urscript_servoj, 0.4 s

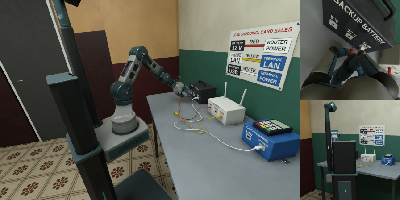R joints -61 57 33 110 24 -6 124, 683 42 65, 65 -36 -67, -56 -82 -11, 6, tips 0 -12 158, -22 0 96, 0 13 157, 16 0 128. Torso joints 548. Base. Camera -195 -624 497, 54 75 -39, 78 -61 -10
servoj([-1.0601, 1.0017, 0.5731, 1.9196, 0.4122, -0.0995, 2.1593])
rq_move(246)
set_thumb([0.000, -0.012, 0.158])
set_index([-0.022, 0.000, 0.096])
set_middle([0.000, 0.013, 0.157])
set_ring([0.016, 0.000, 0.128])
set_torso([0.548])
set_base([0.000, 0.000, 0.0000])

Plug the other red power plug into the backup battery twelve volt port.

servoj([-1.0326, 0.9304, 0.6831, 1.7824, 0.4378, -0.0681, 2.2614])
rq_move(255)
set_thumb([0.000, 0.007, 0.146])
set_index([-0.023, 0.000, 0.097])
set_middle([0.000, -0.011, 0.142])
set_ring([0.018, 0.000, 0.125])
set_base([0.000, 0.000, -0.0002])
